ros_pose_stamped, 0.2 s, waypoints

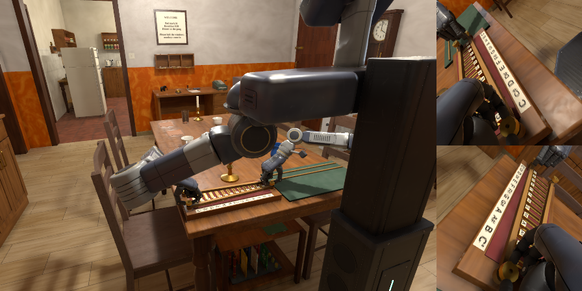R 420 -71 810, 0 -1 -100, 3 100 -1, 11, tips 17 28 107, 18 64 108, 6 44 67, -9 40 59, -21 39 54. L 400 307 810, 0 0 -100, 9 100 0, 11, tips 17 -28 107, 18 -64 108, 7 -44 67, -10 -40 60, -21 -39 54. Base. Camera -413 464 1375, 88 -30 -36, -33 -94 -1
right_pose: {position: {x: 0.4202, y: -0.0707, z: 0.8099}, orientation: {x: -0.017, y: -1.000, z: 0.004, w: 0.002}}
right_gripper: {position: 0.0106}
right_thumb: {thumb_x: 0.0173, thumb_y: 0.0281, thumb_z: 0.1069}
right_index: {index_x: 0.0177, index_y: 0.0637, index_z: 0.1078}
right_middle: {middle_x: 0.0064, middle_y: 0.0437, middle_z: 0.0669}
right_ring: {ring_x: -0.0095, ring_y: 0.0401, ring_z: 0.0594}
right_little: {little_x: -0.0210, little_y: 0.0394, little_z: 0.0540}
left_pose: {position: {x: 0.3997, y: 0.3070, z: 0.8104}, orientation: {x: -0.045, y: -0.999, z: 0.002, w: 0.001}}
left_gripper: {position: 0.0106}
left_thumb: {thumb_x: 0.0173, thumb_y: -0.0280, thumb_z: 0.1070}
left_index: {index_x: 0.0176, index_y: -0.0636, index_z: 0.1081}
left_middle: {middle_x: 0.0065, middle_y: -0.0437, middle_z: 0.0670}
left_ring: {ring_x: -0.0096, ring_y: -0.0397, ring_z: 0.0595}
left_little: {little_x: -0.0210, little_y: -0.0394, little_z: 0.0540}
base: {forward: 0.0000, left: 0.0000, turn_left: 0.000}

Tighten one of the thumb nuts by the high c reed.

right_pose: {position: {x: 0.4196, y: -0.0717, z: 0.8091}, orientation: {x: -0.229, y: -0.974, z: 0.004, w: 0.003}}
right_gripper: {position: 0.0000}
right_thumb: {thumb_x: 0.0182, thumb_y: 0.0344, thumb_z: 0.1043}
right_index: {index_x: 0.0191, index_y: 0.0554, index_z: 0.1044}
right_middle: {middle_x: 0.0064, middle_y: 0.0437, middle_z: 0.0653}
right_ring: {ring_x: -0.0095, ring_y: 0.0406, ring_z: 0.0576}
right_little: {little_x: -0.0210, little_y: 0.0405, little_z: 0.0524}
left_pose: {position: {x: 0.3987, y: 0.3052, z: 0.8097}, orientation: {x: -0.226, y: -0.974, z: -0.001, w: -0.002}}
left_gripper: {position: 0.0000}
left_thumb: {thumb_x: 0.0174, thumb_y: -0.0345, thumb_z: 0.1044}
left_index: {index_x: 0.0187, index_y: -0.0563, index_z: 0.1047}
left_middle: {middle_x: 0.0065, middle_y: -0.0437, middle_z: 0.0653}
left_ring: {ring_x: -0.0096, ring_y: -0.0403, ring_z: 0.0578}
left_little: {little_x: -0.0208, little_y: -0.0399, little_z: 0.0529}
base: {forward: 0.0000, left: -0.0001, turn_left: -0.001}
